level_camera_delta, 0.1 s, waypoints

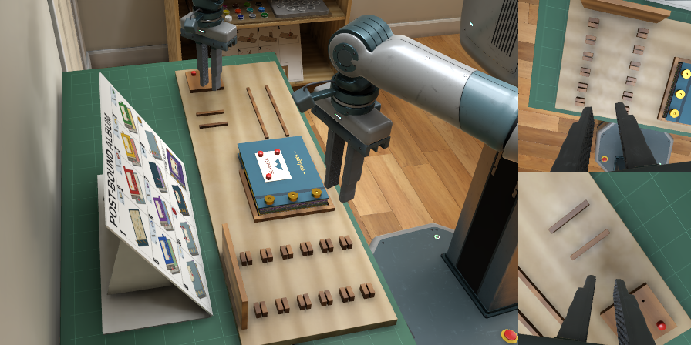R -97 848 1295, 0 100 -1, -85 1 52, 24. L 150 679 738, 0 100 0, -54 0 84, 29. Base. Camera 924, 2 66 75, 100 -3 0

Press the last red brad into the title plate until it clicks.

R462503576501500501500 L500500499 B500500500
